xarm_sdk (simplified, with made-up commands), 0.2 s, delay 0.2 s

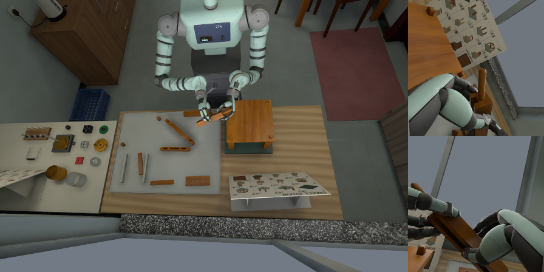R 530 -21 1043, 65 43 -62, 76 -32 57, 21, tips 13 21 104, 18 54 105, 3 55 105. L 528 32 1069, 59 -80 1, -62 -45 65, 28, tips 13 -17 105, 18 -58 106, 4 -57 106. Base. Camera 1016 74 2007, -37 -12 -92, -2 99 -12
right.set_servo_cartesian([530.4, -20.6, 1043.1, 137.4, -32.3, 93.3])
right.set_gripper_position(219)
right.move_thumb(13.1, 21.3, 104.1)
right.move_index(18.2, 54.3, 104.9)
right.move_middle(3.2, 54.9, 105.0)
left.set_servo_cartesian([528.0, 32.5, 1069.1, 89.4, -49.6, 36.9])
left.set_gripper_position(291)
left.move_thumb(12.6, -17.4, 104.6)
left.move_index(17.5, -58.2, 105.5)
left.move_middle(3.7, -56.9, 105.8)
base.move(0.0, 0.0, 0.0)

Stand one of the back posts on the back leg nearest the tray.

right.set_servo_cartesian([530.4, -20.8, 1043.2, 137.4, -32.2, 93.3])
right.set_gripper_position(61)
right.move_thumb(14.0, 32.6, 101.4)
right.move_index(17.7, 46.2, 102.4)
right.move_middle(3.4, 50.0, 103.3)
left.set_servo_cartesian([527.9, 32.5, 1069.2, 89.4, -49.6, 36.9])
left.set_gripper_position(109)
left.move_thumb(13.6, -24.8, 102.8)
left.move_index(17.6, -50.7, 103.8)
left.move_middle(3.7, -51.8, 104.2)
